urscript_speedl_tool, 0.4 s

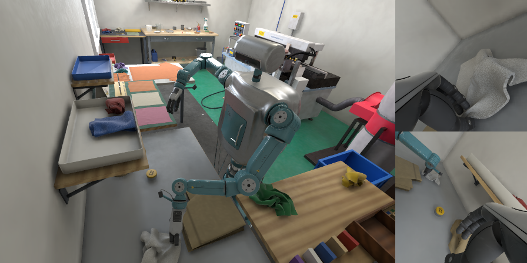R -103 598 1012, -7 99 -12, -46 -14 -88, 40, tips 15 20 124, 21 74 125, 4 74 125. L -36 841 367, 0 99 -17, -3 17 98, 14, tips 15 -28 125, 21 -57 125, 4 -58 125. Base. Camera 860, 4 59 80, 100 -7 0

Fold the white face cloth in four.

speedl(in_tool([-0.001, -0.001, 0.000, 0.00, 0.00, 0.00]), a=5) # right
rq_move(150) # right
set_thumb([0.000, 0.000, 0.000]) # right
set_index([0.000, 0.000, 0.000]) # right
set_middle([0.000, 0.000, 0.000]) # right
speedl(in_tool([-0.001, -0.001, -0.001, 0.00, 0.00, 0.00]), a=5) # left
rq_move(255) # left
set_thumb([0.001, -0.010, -0.001]) # left
set_index([0.000, 0.016, 0.000]) # left
set_middle([0.000, 0.015, 0.001]) # left
set_base([0.000, 0.000, 0.000])
